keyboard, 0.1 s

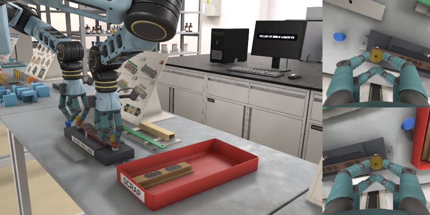R -147 310 808, 0 100 0, 44 0 -90, 20, tips 18 -18 129, 19 19 130, -19 4 125, -19 -4 125. L -292 311 992, -1 100 0, 82 1 -57, 20, tips 18 18 130, 19 -19 130, -19 -4 126, -19 5 126. Base. Camera 1232, 0 27 96, 100 0 0

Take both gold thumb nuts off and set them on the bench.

R> d4 r1 s2 q13 x15 L> d5 q13 x15
